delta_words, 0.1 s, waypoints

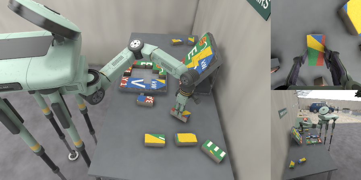R 249 789 626, 0 100 0, -63 0 -77, 51. Base. Camera 858, -1 71 71, 100 2 0

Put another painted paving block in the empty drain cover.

R left 4 up 32 away 6 tipaway 0 close 10 B500500500
